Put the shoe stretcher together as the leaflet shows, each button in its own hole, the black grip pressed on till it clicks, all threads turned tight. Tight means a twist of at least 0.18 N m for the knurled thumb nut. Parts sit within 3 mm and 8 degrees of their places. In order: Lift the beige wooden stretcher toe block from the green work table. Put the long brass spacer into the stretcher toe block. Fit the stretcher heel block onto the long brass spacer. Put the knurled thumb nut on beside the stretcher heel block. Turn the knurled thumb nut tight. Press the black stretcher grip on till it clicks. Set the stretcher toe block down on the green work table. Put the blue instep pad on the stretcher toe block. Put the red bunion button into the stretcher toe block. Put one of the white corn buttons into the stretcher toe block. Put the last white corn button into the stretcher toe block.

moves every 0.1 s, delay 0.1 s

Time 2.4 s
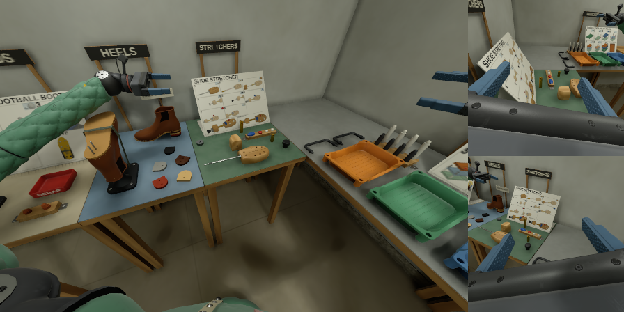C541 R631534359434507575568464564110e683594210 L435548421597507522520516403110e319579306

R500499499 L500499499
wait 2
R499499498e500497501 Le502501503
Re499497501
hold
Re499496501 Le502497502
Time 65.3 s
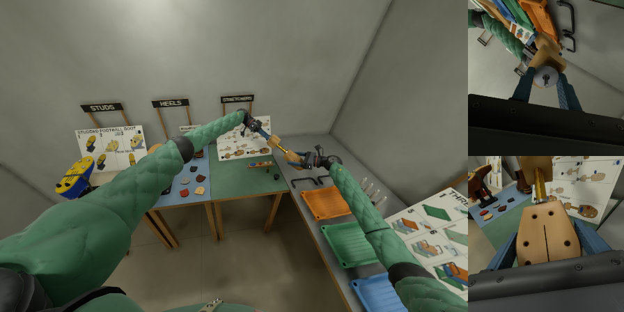C541 R585658423420527553555500583088e633651267 L554637445574542447536541584036e443595368

L499498498539521474500
L499497498543524471500
L498498498544524470500
L498498498544524471500
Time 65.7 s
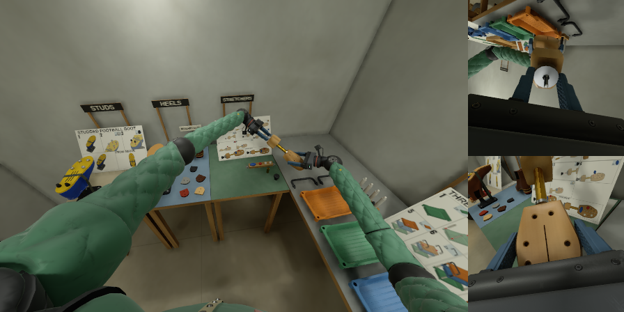C541 R586658423420527553555500583088e633651266 L554637445574542447565478573036e444597367

L498498498544524471500
L498497498544524471500
L498498498544525470500
L498498498543524471500
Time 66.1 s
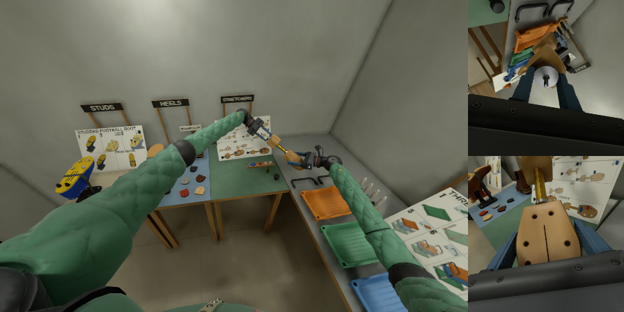C541 R585658423420527553555500583088e633651266 L554637445574542448558421518036e445600367

L499498498543524471500
L498498498544524471500
L498497498543524471500
L498497498543524471500
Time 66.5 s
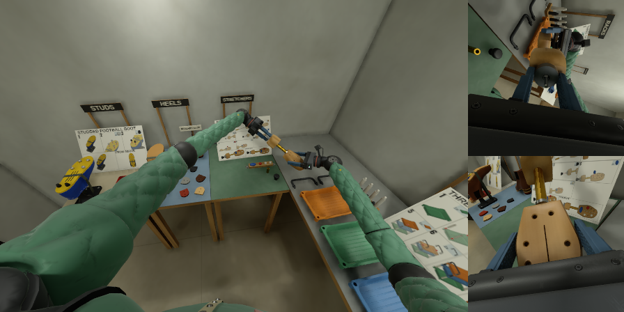C541 R585658423420527553555500583088e633651266 L554637445574542448516414452036e445602366

L499497498544525470500
L499497498544525470500
L499497498543525471500
L498497498543525471500
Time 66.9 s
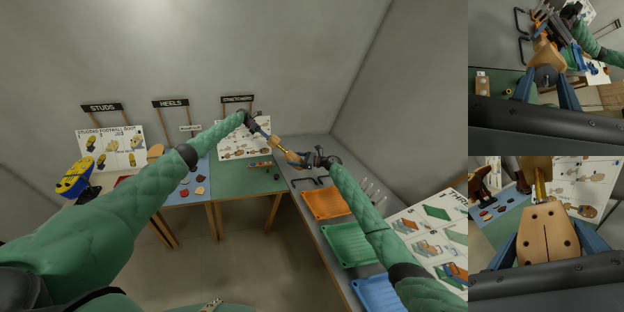C541 R585658423420527553555500583088e633651266 L554637445574542448463462416036e446603365

L498498498543524471500
L498498498543524471500
L498497498543525471500
L498497498543525471500
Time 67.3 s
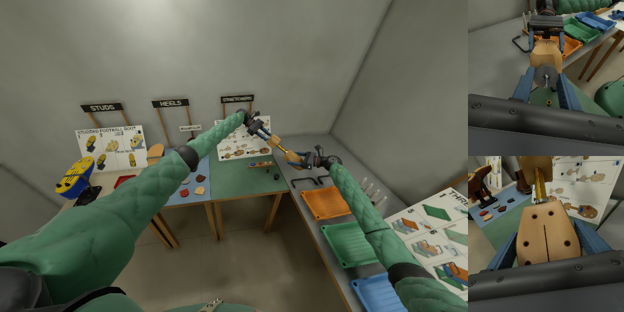C541 R585658423420527553555500583088e633651267 L554637446574542448435525428036e447604364

L498497498544525471500
L498498498544524471500e525495501
L498497498535520477500
L498498498519511487500
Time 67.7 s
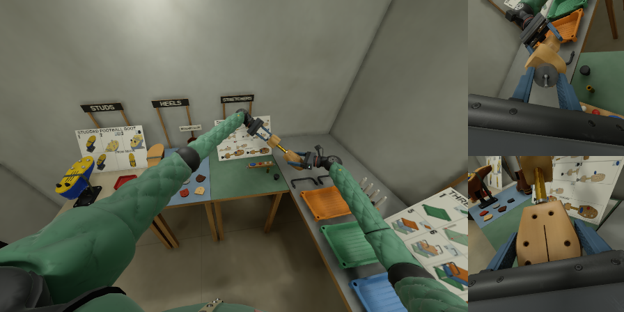C541 R585658423420527553555500583088e633651267 L554637446574542448447584492036e449606363

hold
hold
L498497498
L498497498500500500511
hold
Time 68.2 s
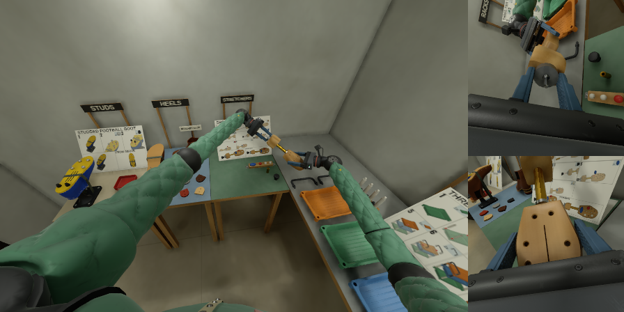C541 R585658423420527553555500584088e633651267 L554637445574542448452588503036e449606363

hold
hold
L499498498493496505500
L499498498477487516500
